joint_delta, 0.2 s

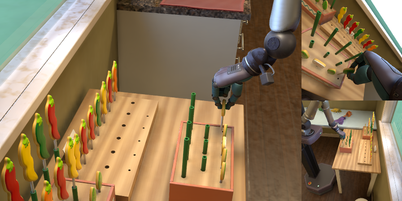R joints -15 38 28 133 59 -43 -43, 382 192 196, 3 -12 -99, 98 18 0, 0, tips 15 37 124, 16 57 125, 7 44 68, -10 41 61, -22 40 55. Torso joints 821. Base. Camera 250 1181 863, 28 -78 -56, -94 -34 2

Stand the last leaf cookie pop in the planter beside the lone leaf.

R520505494517458497524501t501505498i501494498m500500500r500500500l500499500 B500500500
